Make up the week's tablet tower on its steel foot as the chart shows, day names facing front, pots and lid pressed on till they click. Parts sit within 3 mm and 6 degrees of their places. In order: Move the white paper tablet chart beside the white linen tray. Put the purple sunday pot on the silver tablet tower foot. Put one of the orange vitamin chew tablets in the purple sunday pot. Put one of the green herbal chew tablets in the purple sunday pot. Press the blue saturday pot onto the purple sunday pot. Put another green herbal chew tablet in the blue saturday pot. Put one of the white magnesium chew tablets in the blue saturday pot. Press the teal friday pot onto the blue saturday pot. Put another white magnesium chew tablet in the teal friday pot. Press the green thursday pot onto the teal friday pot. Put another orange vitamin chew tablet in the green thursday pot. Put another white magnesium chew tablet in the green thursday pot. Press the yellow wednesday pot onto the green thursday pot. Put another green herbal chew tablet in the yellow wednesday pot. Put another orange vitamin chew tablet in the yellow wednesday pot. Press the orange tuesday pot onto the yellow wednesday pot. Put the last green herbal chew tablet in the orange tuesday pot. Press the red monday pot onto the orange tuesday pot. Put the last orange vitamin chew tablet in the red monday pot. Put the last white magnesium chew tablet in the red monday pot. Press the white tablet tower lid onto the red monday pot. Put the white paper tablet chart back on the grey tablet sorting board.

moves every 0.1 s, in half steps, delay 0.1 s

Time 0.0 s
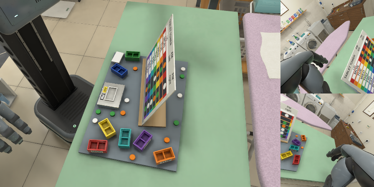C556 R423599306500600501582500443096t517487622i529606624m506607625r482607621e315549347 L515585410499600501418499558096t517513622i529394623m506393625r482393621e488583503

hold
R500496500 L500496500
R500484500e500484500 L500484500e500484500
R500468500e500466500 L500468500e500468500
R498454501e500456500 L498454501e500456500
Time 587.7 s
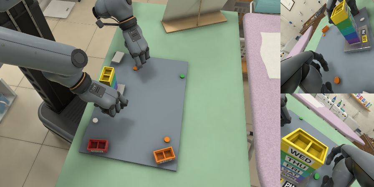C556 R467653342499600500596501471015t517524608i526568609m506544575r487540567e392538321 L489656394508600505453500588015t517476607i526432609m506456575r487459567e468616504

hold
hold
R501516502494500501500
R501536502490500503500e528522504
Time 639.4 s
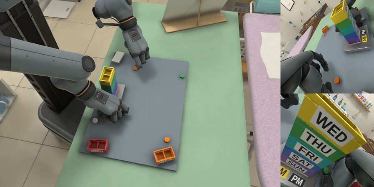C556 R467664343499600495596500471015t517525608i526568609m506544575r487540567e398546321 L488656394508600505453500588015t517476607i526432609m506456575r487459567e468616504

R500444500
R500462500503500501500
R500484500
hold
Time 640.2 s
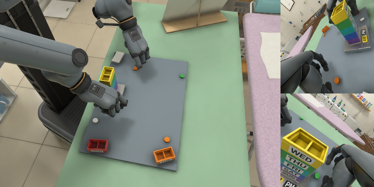C556 R467653343499600500596501471015t517524608i526568609m506544575r487540567e393537322 L488656394508600505453500588015t517476607i526432609m506456575r487459567e468616504

R501532502491500501500
R501548502489500502500
R501554502491500501500
R501542502494500501500
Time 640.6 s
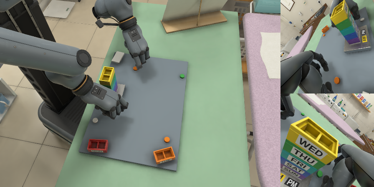C556 R467659343498600495596500471015t517524608i526568609m506544575r487540567e396542322 L488656394508600505453500588015t517476607i526432609m506456575r487459567e468616504

R500528500496500500500
R500518500
R500514500
R498508501498500501500
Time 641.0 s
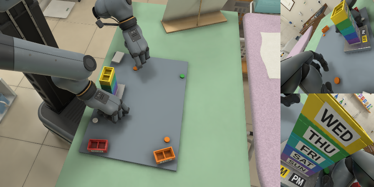C556 R467666343498600491596499471015t517524608i526568609m506544575r487540567e399548322 L488656394508600505453500588015t517476607i526432609m506456575r487459567e468616504

hold
hold
R497492499507500500500
R497474499513500499500
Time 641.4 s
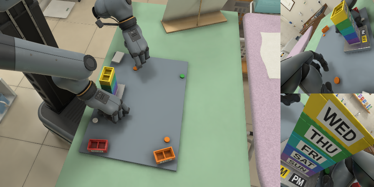C556 R467666343498600491596499471014t517525607i526568608m506544575r487540567e400548322 L488656394508600505453500588015t517476607i526432609m506456575r487459567e468616504

R499452498512500497500e476456498
R499438498510500497500e476446503
R499446498506500499500e479456503
R500464500e481476499
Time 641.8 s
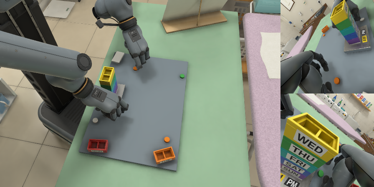C556 R467658343500600499596500471015t517524608i526568609m506544575r487540567e395540322 L488656394508600505453500588015t517476607i526432609m506456575r487459567e468616504

R500482500e490492499
R502494499
hold
hold
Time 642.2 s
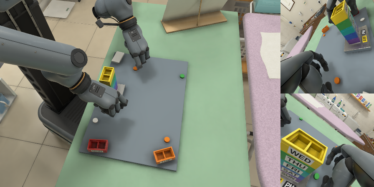C556 R467653342500600500596501471015t517524608i526568609m506544575r487540567e392537321 L488656394508600505453500588015t517476607i526432609m506456575r487459567e468616504

R499516503496500500500
R499536503492500502500
R498550501490500503500
R501554502489500502500
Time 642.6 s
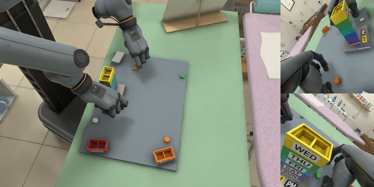C556 R467656343499600497596501471015t517524608i526568609m506544575r487540567e394540321 L488656394508600505453500588015t517476607i526432609m506456575r487459567e468616504

R501546502491500501500
R501530502494500501500
R500518500
R498514501
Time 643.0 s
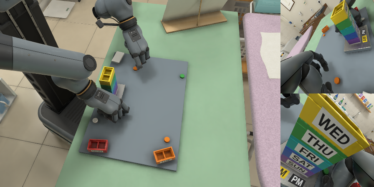C556 R467666343497600491596500471015t517524608i526568609m506544575r487540567e399548322 L488656394508600505453500588015t517476607i526432609m506456575r487459567e468616504

hold
R497510499
R497510499
hold
R497506499
R497494499506500499500
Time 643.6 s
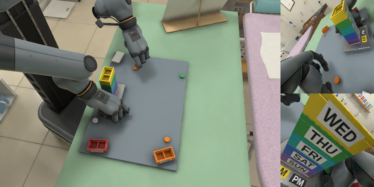C556 R467667343498600491596500471014t517525607i526568608m506544575r487540567e400549322 L488656395508600505453500588015t517476607i526432609m506456575r487459567e468616504

R497476499511500498500
R499452498512500497500
R497438499510500497500
R498446501506500499500
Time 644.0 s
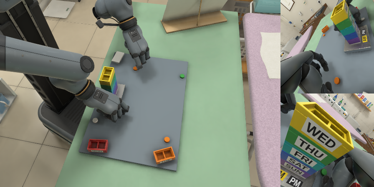C556 R467662343499600497596500471015t517525608i526568609m506544575r487540567e396545321 L489656394508600505453500588015t517476607i526432609m506456575r487459567e468616504

R501462502
R502482499
hold
hold
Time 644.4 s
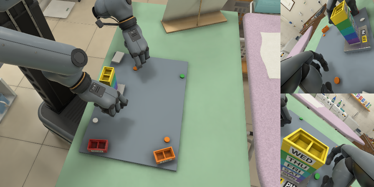C556 R467653343499600500596500471015t517524608i526568609m506544575r487540567e392538321 L488656394508600505453500588015t517476607i526432609m506456575r487459567e468616504

hold
R498516501496500500500
R499534503491500501500e522524501
R501548502489500502500
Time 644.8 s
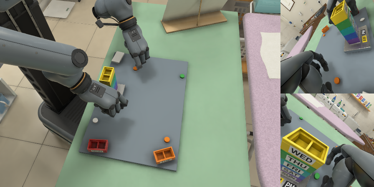C556 R467654343499600499596500471015t517524608i526568609m506544575r487540567e393539321 L488656394508600505453500588015t517476607i526432609m506456575r487459567e468616504

R502552499490500503500
R499544498492500502500
R498530501
R498520501497500499500
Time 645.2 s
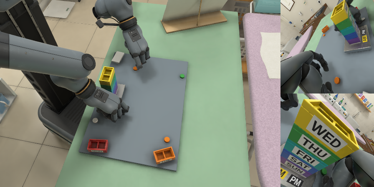C556 R467664343497600492596500471015t517524608i526568609m506544575r487540567e399546322 L489656394508600505453500588015t517476607i526432609m506456575r487459567e468616504

R500514500
hold
hold
hold
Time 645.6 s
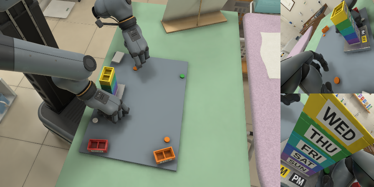C556 R467666343498600491596499471014t517525607i526568608m506544575r487540567e399549322 L488656395509600505453500588015t517476607i526432609m506456575r487459567e468616504

R497494499504500500500
R497476499511500498500
R501450497512500497500
R499438498511500498500
